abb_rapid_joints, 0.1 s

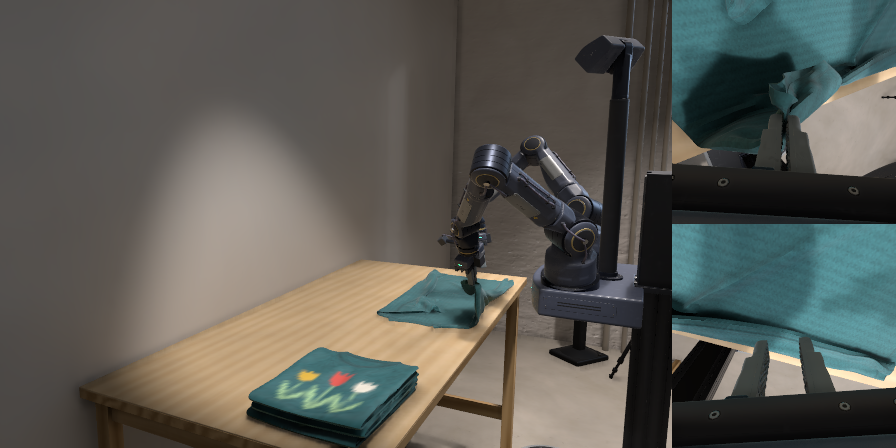R joints 25 41 25 104 -43 57 6, 413 -244 113, -20 3 -98, 36 -93 -10, 27. L joints 39 42 47 126 -46 31 27, 358 101 136, 0 -47 -88, -24 -86 45, 4. Torso joints 585. Base. Camera -111 1884 604, 47 -87 -16, -88 -48 0
T_ROB_R: MoveAbsJ [25.5,41.5,25.1,104.4,-43.4,57.5,6.1], vmax, fine, tool0;
T_ROB_R: g_MoveTo 27.4;
T_ROB_L: MoveAbsJ [39.5,42.1,47.2,126.0,-46.1,30.8,27.0], vmax, fine, tool0;
T_ROB_L: g_MoveTo 4.1;
Set_torso [584.8];
Set_base [0.0,0.0,0.0];

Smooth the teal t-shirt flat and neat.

T_ROB_R: MoveAbsJ [33.2,37.1,26.3,106.8,-45.7,54.8,-2.5], vmax, fine, tool0;
T_ROB_L: MoveAbsJ [39.5,42.0,47.3,126.0,-46.0,30.9,27.0], vmax, fine, tool0;
T_ROB_L: g_MoveTo 5.3;
Set_base [0.0,-0.1,0.0];
